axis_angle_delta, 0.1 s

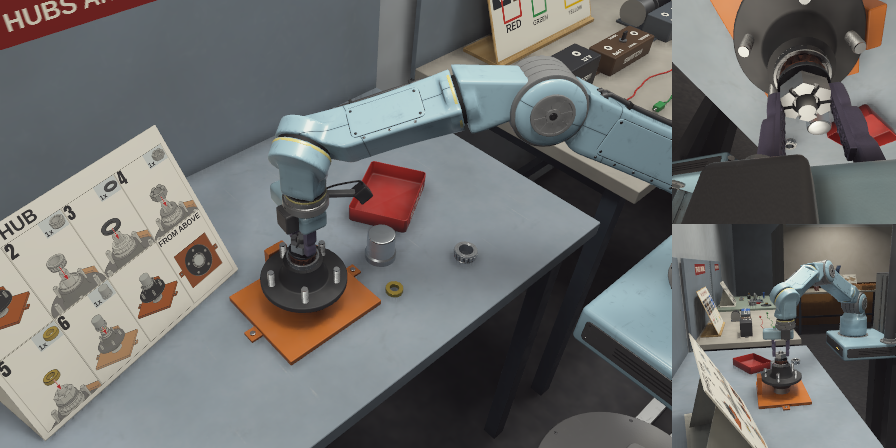R 505 522 1017, 0 -1 -100, 99 -11 0, 35. Base. Camera -83 948 1755, 56 -46 -69, -64 -77 0

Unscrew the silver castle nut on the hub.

position: 0.1 -0.8 0.0; rotation: 0.01 0.02 1.00 26.9; gripper: 0.0
base: 0.0 0.0 0.0
